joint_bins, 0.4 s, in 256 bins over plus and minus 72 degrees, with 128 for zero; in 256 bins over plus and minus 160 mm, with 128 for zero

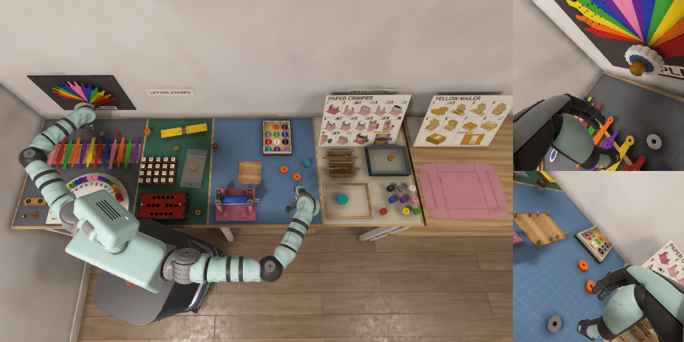R joints 50 90 -48 70 134 -61 -21, 540 -532 142, 0 0 -100, 92 38 0, 40, tips 12 13 105, 20 66 106, 6 66 106. L joints 79 88 -82 80 104 -110 150, 487 591 145, 0 0 -100, 21 -98 0, 40, tips 13 -13 105, 20 -66 106, 6 -66 106. Torso joints 219. Base. Camera 116 -491 1420, 34 13 -93, 37 -93 0

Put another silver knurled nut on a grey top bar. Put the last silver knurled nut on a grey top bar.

119 119 128 124 123 140 120 128 128 128 128 128 128 128 128 128 128 118 112 128 107 116 145 118 128 128 128 128 128 128 128 128 128 128 128 128 128 128
